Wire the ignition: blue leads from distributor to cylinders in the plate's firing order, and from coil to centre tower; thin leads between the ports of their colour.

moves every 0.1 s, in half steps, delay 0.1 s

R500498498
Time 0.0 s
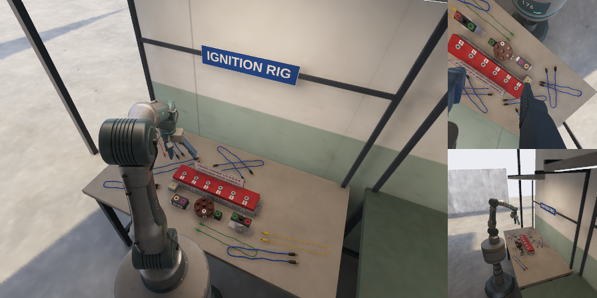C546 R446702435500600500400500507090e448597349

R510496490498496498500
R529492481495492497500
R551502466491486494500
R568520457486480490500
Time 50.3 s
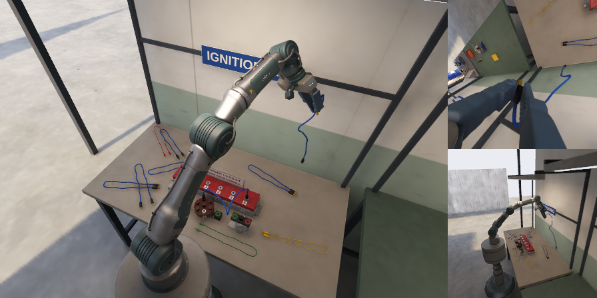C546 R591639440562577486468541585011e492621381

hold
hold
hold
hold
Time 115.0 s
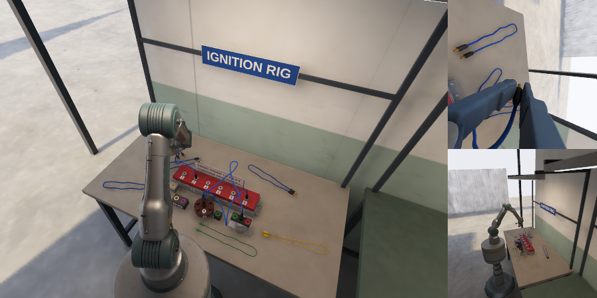C546 R414733478433564538463427557012e452618395

R548492463519472480500
R548490463519472480500
R548492461519472480500
R548490461517472483500
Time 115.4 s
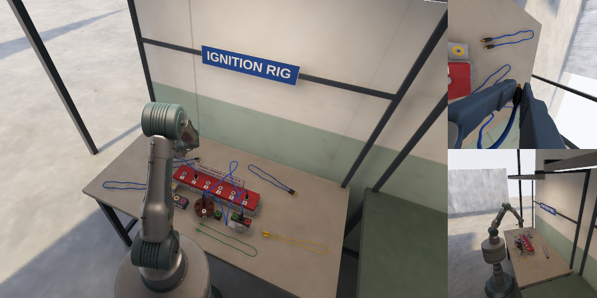C546 R424732471435568534443427537012e457615390

R548490463517470483500
R548492463517470483500
R546492463517470483500
R548492461517470483500
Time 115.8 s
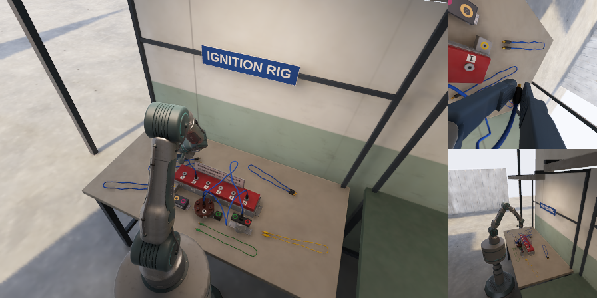C546 R435730463437572530429431514012e461612385

R548492461517470483500
R546490461517470483500
R546490463517470483500
R546492463515468483500
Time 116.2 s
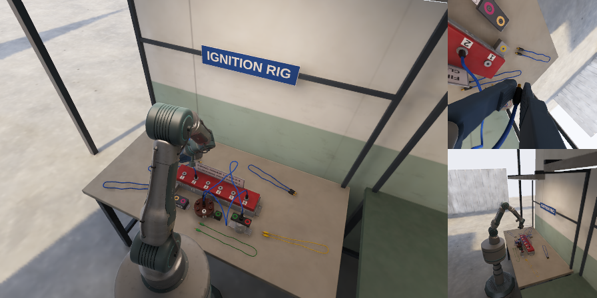C546 R444729456440576526421440489012e464609380

R548492461516468485500
R548492461516468485500
R548490461516468485500
R546490461515468483500
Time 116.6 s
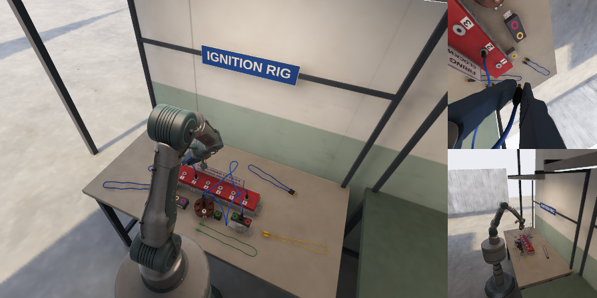C546 R455727448443579522420452464012e466607375

R546492461514468485500
R546492461514466485500
R548492463514466485500
R548492461514466485500
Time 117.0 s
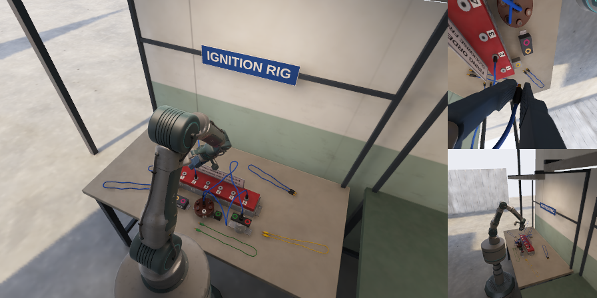C546 R465726440447583517427465441012e469605370

R546492461514466487500
R546492461514466487500
R548492461512466486500
R546492461512466486500
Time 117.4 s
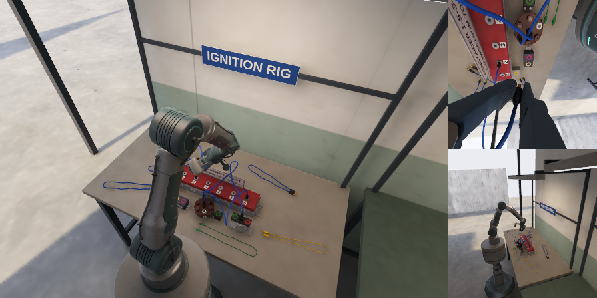C546 R475725433450586513441478422012e470604366

R544494464512468488500
R539498467510470490500
R530510474508474490500
R519520482507480493500
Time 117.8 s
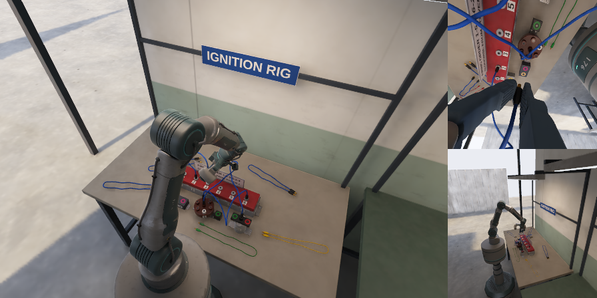C546 R484724426455589510459489409012e472603363

R508518490503488495500
hold
hold
hold
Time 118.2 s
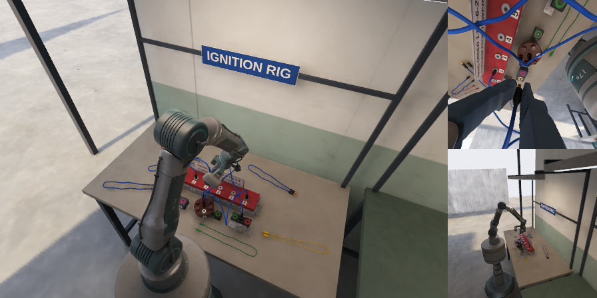C546 R486728424457590508466492406012e474604364

hold
hold
R496498499
R493498497
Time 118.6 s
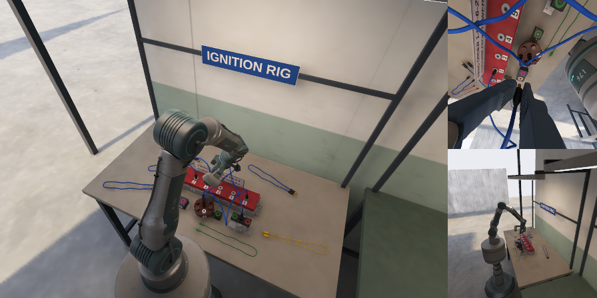C546 R486728424457590508466492406012e473604364

hold
hold
hold
hold
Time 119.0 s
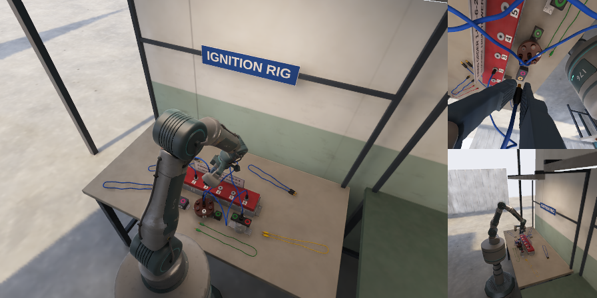C546 R486728424457590508466492406012e473604364

hold
hold
R502498498
R519506493502496500500
R541514489502492500500
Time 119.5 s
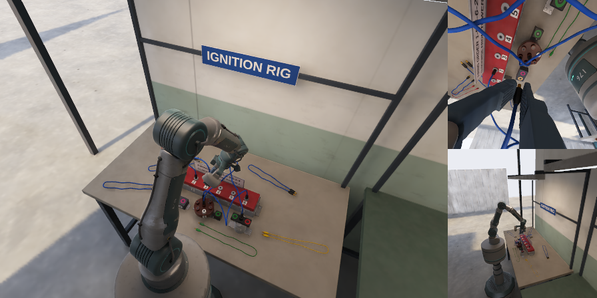C546 R486728424457590508466492406012e473604364

R562524483504488497500
R572536481503486495500
R552562483505486495500
R525584491505486493500
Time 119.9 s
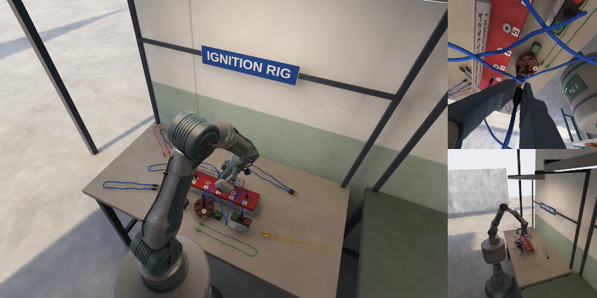C546 R499734421457590507474495403012e481608367

R503596495503488493500
R497594496503492495500
R497584496
R500570498
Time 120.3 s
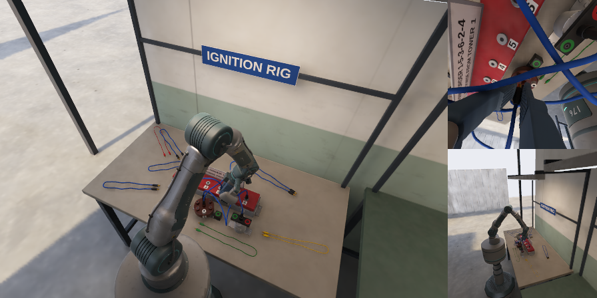C546 R501754420459591506482498402012e490616376

R500554498
R498542498
R498524498
hold
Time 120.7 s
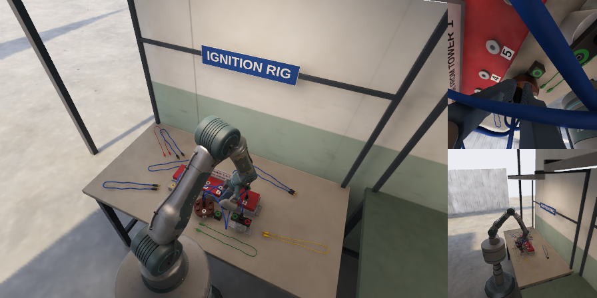C546 R501765420459591506482498402012e496623382

hold
hold
hold
hold
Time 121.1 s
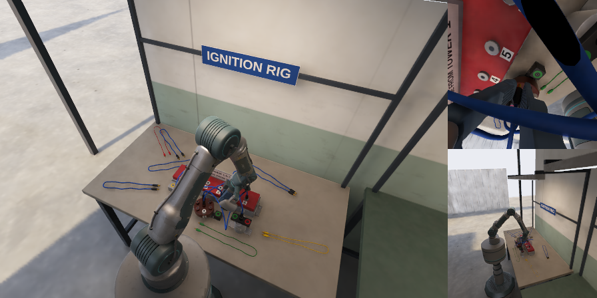C546 R501766421459591506482498402012e496624383

hold
hold
hold
R498514498500498502500
